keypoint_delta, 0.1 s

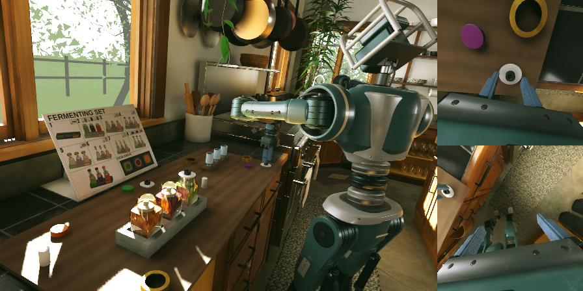R 581 222 1317, 0 100 0, 90 0 43, 110. L 289 427 1301, 0 100 0, 54 0 84, 46. Base. Camera 476, 3 28 96, 99 -11 0

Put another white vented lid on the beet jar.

R500500500 L500512500480500472518500531 B500500500
